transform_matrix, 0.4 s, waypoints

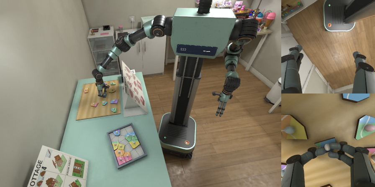R 203 -706 18, 0 0 -100, 100 1 0, 6, tips 0 -14 130, 12 11 131, -12 7 130. L 172 242 85, 0 -3 -100, -100 7 0, 126, tips 0 75 145, 12 -74 147, -12 -74 147. Base. Camera 1005 -65 930, -68 -24 -69, -29 96 -5
right matrix: -0.012 1.000 -0.004 0.203 1.000 0.012 -0.003 -0.706 -0.003 -0.004 -1.000 0.018; gripper: 0.006; thumb: 0.000 -0.014 0.130; index: 0.012 0.011 0.131; middle: -0.012 0.007 0.130
left matrix: -0.067 -0.998 -0.004 0.172 -0.997 0.067 -0.032 0.242 0.032 0.002 -0.999 0.085; gripper: 0.126; thumb: 0.000 0.075 0.145; index: 0.012 -0.074 0.147; middle: -0.012 -0.074 0.147
base: 0.000 0.000 0.000

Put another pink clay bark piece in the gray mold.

right matrix: 0.126 0.992 -0.005 0.210 0.992 -0.126 -0.002 -0.703 -0.002 -0.005 -1.000 0.051; gripper: 0.000; thumb: 0.000 -0.011 0.128; index: 0.012 0.007 0.129; middle: -0.012 0.007 0.129
left matrix: -0.067 -0.998 -0.004 0.173 -0.997 0.067 -0.032 0.242 0.032 0.001 -0.999 0.085
